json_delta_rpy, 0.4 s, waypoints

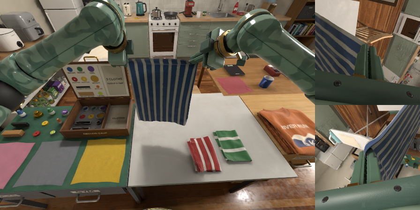R 573 -139 1290, 64 43 -64, -75 17 -64, 2. L 572 122 1292, 68 2 -74, 74 0 68, 2. Base. Head 0 46. Camera 108 0 1520, 70 0 -72, 0 -100 0

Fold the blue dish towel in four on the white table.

{"right": {"position": {"x": 0.6, "y": -0.5, "z": -44.3}, "rotation": {"roll": -0.1, "pitch": 0.0, "yaw": -0.1}, "grip": 0.00}, "left": {"position": {"x": 0.8, "y": 0.8, "z": -43.3}, "rotation": {"roll": 0.1, "pitch": 0.0, "yaw": 0.0}, "grip": 0.00}}
